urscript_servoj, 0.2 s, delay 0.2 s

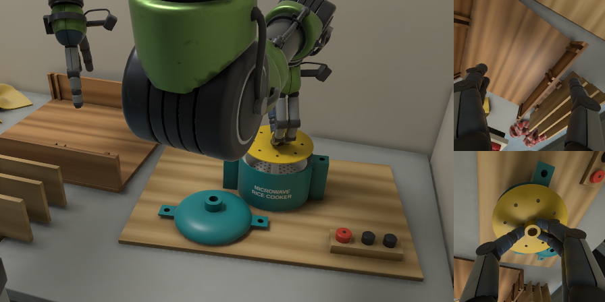R joints 27 -1 95 22 -64 140, 469 -386 939, -6 -1 -100, -99 -13 6, 15, tips 0 -14 145, 12 18 146, -12 18 146. L joints -21 42 40 18 -112 29, 601 -12 986, 8 -2 -100, -99 -11 -7, 126, tips 0 75 145, 12 -74 147, -12 -74 147. Torso joints 816. Base. Camera -244 -228 1340, 85 -8 -52, -7 -100 3
servoj([0.4788, -0.0257, 1.6641, 0.3872, -1.1234, 2.4510]) # right
rq_move(226) # right
set_thumb([0.000, -0.014, 0.145]) # right
set_index([0.012, 0.018, 0.146]) # right
set_middle([-0.012, 0.018, 0.146]) # right
servoj([-0.3669, 0.7295, 0.6933, 0.3180, -1.9607, 0.5078]) # left
rq_move(0) # left
set_thumb([0.000, 0.075, 0.145]) # left
set_index([0.012, -0.074, 0.147]) # left
set_middle([-0.012, -0.074, 0.147]) # left
set_torso([0.816])
set_base([0.000, 0.000, 0.0000])

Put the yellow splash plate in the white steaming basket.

servoj([0.4777, -0.0018, 1.6257, 0.3854, -1.1397, 2.4591]) # right
rq_move(255) # right
set_thumb([0.000, 0.000, 0.139]) # right
set_index([0.012, 0.005, 0.141]) # right
set_middle([-0.012, 0.005, 0.141]) # right
set_base([0.000, 0.000, -0.0002])
